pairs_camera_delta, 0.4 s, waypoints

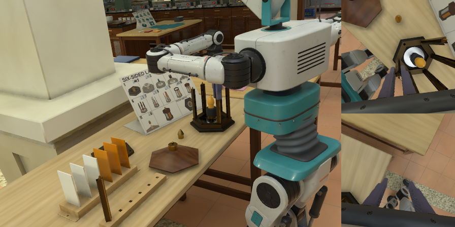R 513 -173 1653, 11 92 38, 94 2 -34, 62. L 209 -79 1463, 11 92 38, -35 -33 88, 16. Base. Camera 1502, -11 -92 -38

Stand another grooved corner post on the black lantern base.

L: position x=+1 y=+4 z=+2 grip=+15 | base forward=+0 left=+0 turn_left=+0.0
